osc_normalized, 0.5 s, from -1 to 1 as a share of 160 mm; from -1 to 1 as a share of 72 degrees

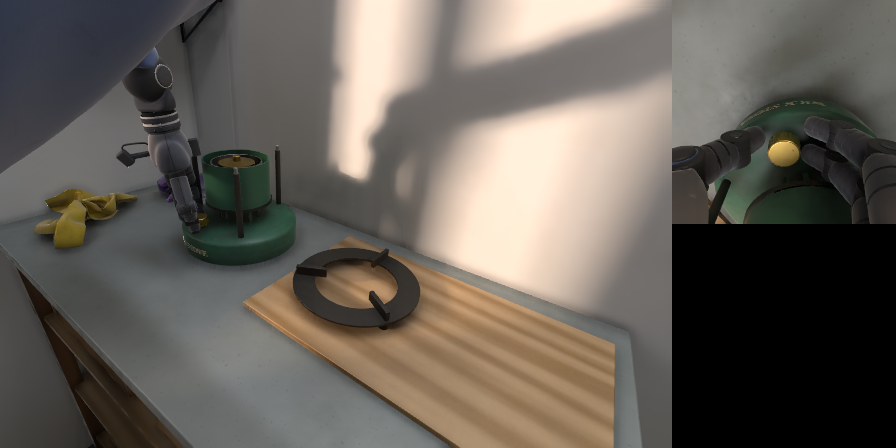R 622 247 924, 12 -7 -99, 51 86 0, 37, tips 0 -30 177, 15 29 178, -15 29 178. Camera 266 -331 1239, 75 48 -45, 56 -82 6

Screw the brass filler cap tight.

[0.002, -0.068, -0.008, 0.000, -0.004, 0.591, 0.62, 0.000, 0.028, 0.000, 0.000, -0.045, 0.000, 0.000, -0.049, 0.000]
